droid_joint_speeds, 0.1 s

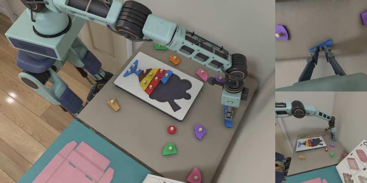R joints 11 83 28 34 -33 53 11, 793 -48 782, 26 -2 -97, 7 100 0, 24. Torso joints 369. Base. Camera 563 -558 1634, -16 49 -86, 95 31 0

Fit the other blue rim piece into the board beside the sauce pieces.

[0.02, -0.02, 0.01, 0.05, 0.00, -0.03, 0.00, 0.90, 0.000, 0.000, 0.000, 0.00]
